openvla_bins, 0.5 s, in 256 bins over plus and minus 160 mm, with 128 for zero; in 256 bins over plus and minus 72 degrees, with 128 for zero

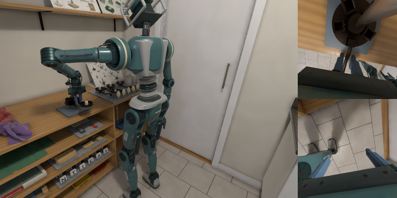R 117 314 1624, -5 91 41, 66 -28 69, 110. L -517 25 1190, -5 91 41, 61 -30 74, 21. Base. Camera 1421, 5 -91 -41

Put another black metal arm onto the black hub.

128 128 128 128 128 128 255 128 128 128 128 129 128 58 128 128 128
